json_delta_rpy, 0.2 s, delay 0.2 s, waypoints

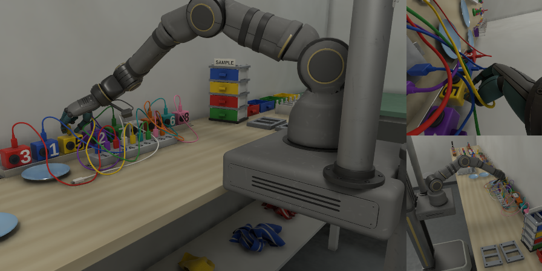R 674 211 82, 58 6 -81, 12 98 16, 11, tips 13 23 104, 14 56 105, 5 37 61. Base. Camera -214 709 326, 62 -74 -26, -77 -64 0

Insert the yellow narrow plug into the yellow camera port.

{"arm": {"position": {"x": -1.9, "y": 2.7, "z": 3.0}, "rotation": {"roll": -4.3, "pitch": 2.0, "yaw": 3.1}, "grip": 0.20, "thumb": {"thumb_x": 0.0, "thumb_y": -4.0, "thumb_z": 0.0}, "index": {"index_x": -1.7, "index_y": 1.8, "index_z": 0.2}, "middle": {"middle_x": -0.3, "middle_y": -0.1, "middle_z": 0.2}}, "base": {"forward": -0.1, "left": 0.1, "turn_left": 0.0}}
